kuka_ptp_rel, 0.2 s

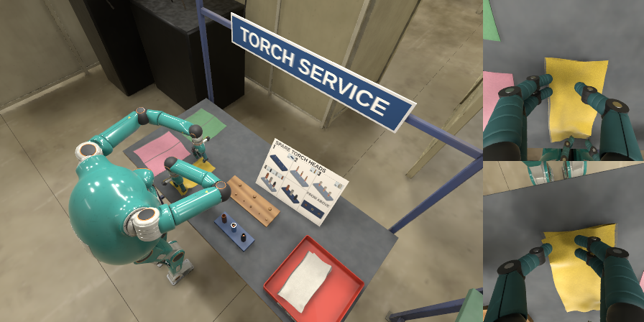R joints 83 34 -78 123 77 -87 23, 285 -13 882, 1 1 -100, 12 99 1, 34, tips 0 -26 145, 12 25 147, -12 25 147. L joints 90 35 -77 83 -91 84 -24, 487 42 908, -1 0 -100, -1 -100 0, 34, tips 0 26 146, 12 -25 147, -12 -25 147. Torso joints 482. Base. Camera -1 -768 2166, 42 40 -82, 70 -72 0

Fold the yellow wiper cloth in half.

R: PTP_REL {A1 1.84, A2 -2.04, A3 1.22, A4 -1.96, A5 1.96, A6 -0.81, A7 -1.03}
L: PTP_REL {A1 -0.86, A2 1.78, A3 0.19, A4 1.62, A5 -0.10, A6 -0.76, A7 -0.29}
L: GRIP(33.3)
